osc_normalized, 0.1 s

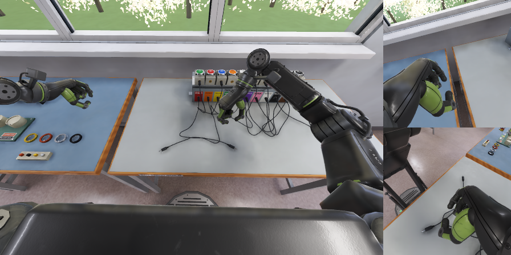R 397 -148 155, -37 -21 -91, -28 95 -11, 13, tips 17 27 106, 17 67 108, 6 44 74, -10 40 66, -21 39 59. L 469 416 193, 15 -40 -90, -98 -18 -8, 13, tips 17 -27 107, 17 -67 108, 6 -44 74, -10 -40 66, -21 -39 59. Base. Head 1 56. Camera 94 3 561, 56 1 -83, 2 -100 0

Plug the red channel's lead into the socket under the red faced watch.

[-0.013, -0.011, -0.054, 0.013, 0.005, 0.101, 0.73, 0.000, 0.000, 0.000, 0.000, 0.000, 0.000, 0.000, 0.000, 0.000, 0.000, 0.000, 0.000, 0.000, 0.000, 0.000, 0.000, 0.000, 0.000, 0.000, 0.000, 0.000, 0.73, 0.000, 0.000, 0.000, 0.000, 0.000, 0.000, 0.000, 0.000, 0.000, 0.000, 0.000, 0.000, 0.000, 0.000, 0.000, 0.000, 0.000, 0.000, 0.000, 0.000]
